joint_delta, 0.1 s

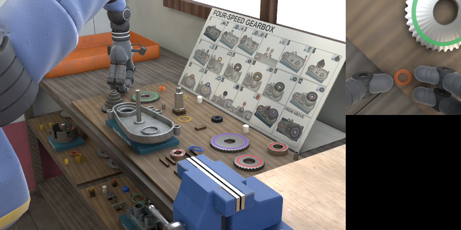R joints 115 -5 -127 82 -54 30 -23, 800 183 21, 0 0 -100, -93 -38 0, 27, tips 0 -25 159, 15 24 160, -15 24 160. Torso joints 549. Base. Camera -299 -922 597, 71 58 -40, 62 -78 -2

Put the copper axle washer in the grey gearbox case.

R493499499500501492500499t500500500i500500500m500500501
